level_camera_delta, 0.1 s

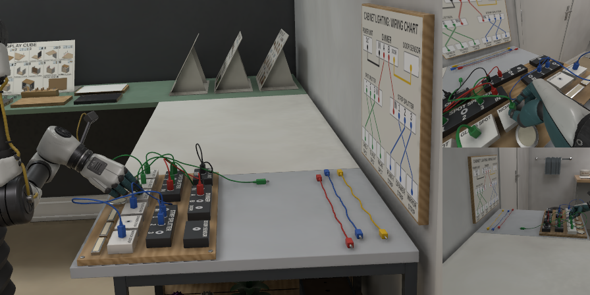R -239 491 1514, 53 72 44, 65 -1 -76, 0, tips 17 37 124, 16 58 126, 7 45 63, -10 43 56, -22 42 51. Base. Camera 1363, -1 25 97, 100 6 0

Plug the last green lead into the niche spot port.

R500501500500500501500t498496499i500502498m499499508r500498507l501497505 B500500500
